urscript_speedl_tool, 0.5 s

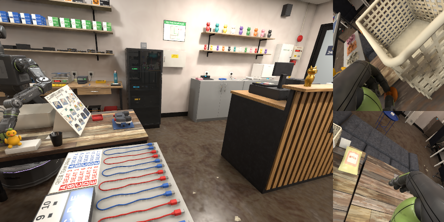R -1376 137 949, 0 100 0, 8 0 -100, 96, tips 15 -12 123, 21 106 124, 4 106 125, -13 107 122, -28 104 102. L -888 490 781, 1 100 0, -21 0 98, 0, tips 17 -35 106, 19 -56 108, 6 -44 66, -10 -41 59, -22 -41 53. Base. Camera 1244, 1 32 95, 100 -4 0

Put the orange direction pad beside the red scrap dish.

speedl(in_tool([0.000, 0.000, 0.000, 0.00, 0.00, 0.00]), a=5) # right
rq_move(0) # right
set_thumb([0.000, 0.000, 0.000]) # right
set_index([0.000, 0.000, 0.000]) # right
set_middle([0.000, 0.000, 0.000]) # right
set_ring([0.000, 0.000, 0.000]) # right
set_little([0.000, 0.000, 0.000]) # right
speedl(in_tool([-0.001, 0.003, -0.074, 0.00, 0.00, 0.02]), a=5) # left
rq_move(255) # left
set_thumb([0.000, 0.000, 0.000]) # left
set_index([0.000, 0.000, 0.000]) # left
set_middle([0.000, -0.002, -0.001]) # left
set_ring([0.000, 0.000, 0.000]) # left
set_little([0.000, 0.000, 0.000]) # left
set_base([0.000, 0.000, 0.000])
